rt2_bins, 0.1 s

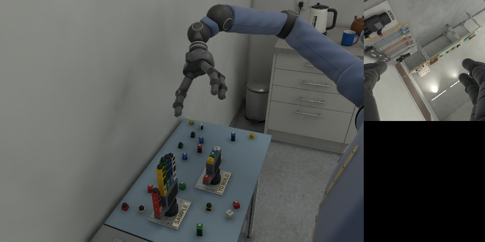R 564 82 489, -40 78 -47, -81 -6 59, 137, tips 0 -81 177, 15 79 179, -15 79 179. Base. Camera 176 768 941, 45 -70 -55, -85 -52 -4

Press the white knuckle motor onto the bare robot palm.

0 134 128 117 126 114 136 50 128 130 128 128 125 128 128 125 128 128 128 128
